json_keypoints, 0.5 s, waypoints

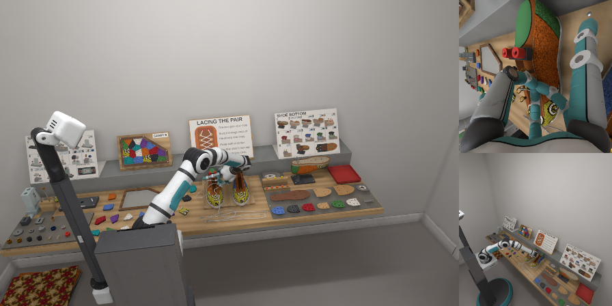R 627 -308 107, 39 60 -70, -70 -30 -64, 0, tips 0 -7 133, 98 -32 141, 5 6 134, -6 7 133, -100 -32 140. Base. Camera -833 -279 1203, 85 -6 -53, -10 -99 -5
{"arm": {"points": [581.0, -379.8, 191.8, 634.5, -305.2, 113.9, 620.4, -311.2, 101.0], "thumb": [0.0, -6.5, 133.2], "index": [97.7, -31.9, 141.4], "middle": [5.1, 5.6, 133.8], "ring": [-5.8, 7.5, 133.4], "little": [-100.4, -32.4, 139.7]}, "base": [0.0, 0.0, 0.000]}

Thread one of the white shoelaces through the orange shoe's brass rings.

{"arm": {"points": [581.0, -379.9, 191.6, 638.5, -303.5, 117.4, 616.3, -313.0, 97.1], "thumb": [0.0, -14.4, 132.3], "index": [108.7, -35.5, 132.1], "middle": [8.3, 11.8, 132.4], "ring": [-8.4, 11.5, 132.5], "little": [-110.3, -36.3, 130.8]}}
